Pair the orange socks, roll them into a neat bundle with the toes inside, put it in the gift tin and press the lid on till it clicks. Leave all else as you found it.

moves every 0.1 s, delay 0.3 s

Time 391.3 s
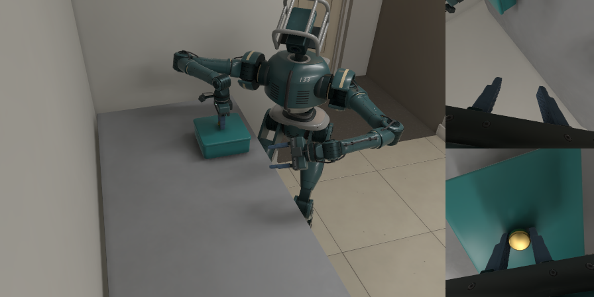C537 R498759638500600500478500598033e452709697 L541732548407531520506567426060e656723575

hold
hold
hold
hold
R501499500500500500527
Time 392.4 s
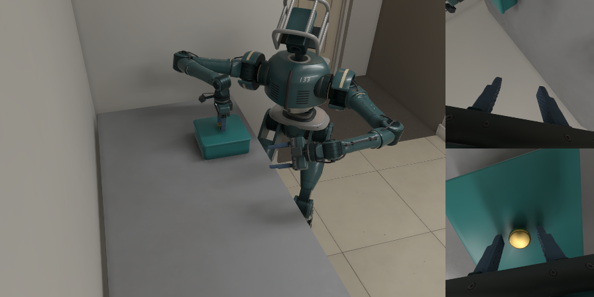C537 R498759638500600500478500598060e452709697 L541732548407531520506567426060e656723575

R496469505497500498500
R492466510491500494500
R490464514487500490500
R490470514488500491500
R493480509492500493500
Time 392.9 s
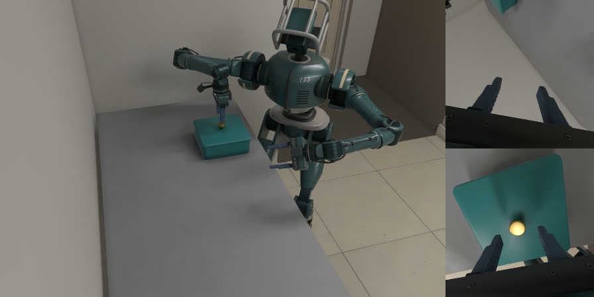C537 R497746639502600496478504597060e452706700 L541732548407531520506567426060e656723575

R497490504
R499497501499500499500
hold
hold
R500500500
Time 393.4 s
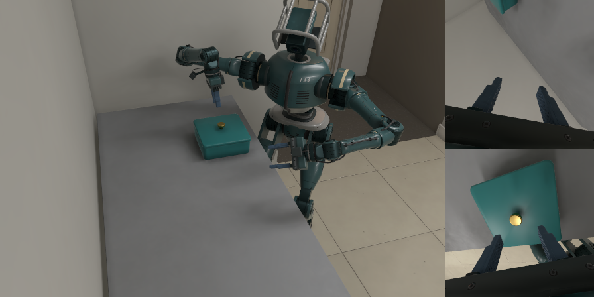C537 R493735644515597481480522595060e454711716 L541732548407531520506567426060e656723575

hold
hold
hold
hold
hold
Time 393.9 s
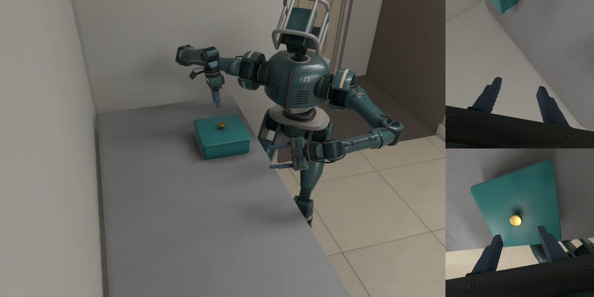C537 R493735644514597481480522595060e454711717 L541732548407531520506567426060e656723575

hold
hold
hold
hold
hold
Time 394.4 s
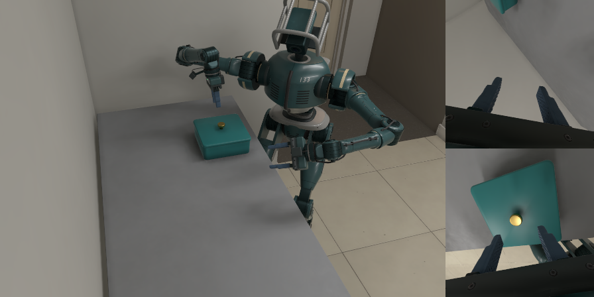C537 R493735644514597481480522595060e454711717 L541732548407531520506567426060e656723575

done
